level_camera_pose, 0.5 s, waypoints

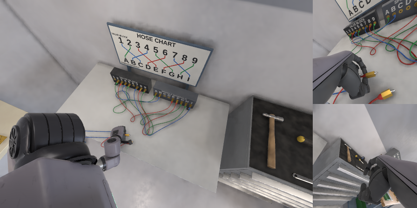R 371 600 -205, 49 87 11, 64 -45 62, 12, tips 16 27 109, 23 66 110, 5 44 74, -11 40 66, -27 37 59. L -209 859 223, 9 100 2, 23 -1 -97, 1, tips 15 -34 108, 22 -55 110, 5 -44 65, -12 -41 58, -27 -39 53. Base. Head 59 62. Camera 896, 0 88 47, 100 0 0
R593650199549587511564455562012t500500500i500500500m500500500r500500500l500500500 L448715306509600502523499403001t500500500i500500500m500500500r500500500l500500500 B500500500 E500500

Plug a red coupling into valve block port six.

Ri501500500l500500499 L449702313508600502523500403000t501496498i499505498m500499499r500498498l500498498 E499500
